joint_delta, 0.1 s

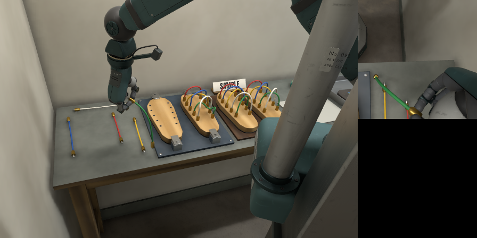R joints -83 40 84 50 -83, 156 560 168, 59 -6 -80, -77 25 -59, 0, tips 17 35 105, 19 56 108, 6 45 63. Torso joints 683. Base. Camera -436 279 612, 77 18 -61, 27 -96 6

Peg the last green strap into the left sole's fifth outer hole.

R494488522519415501t502510495i502490494m500500500 B500500500
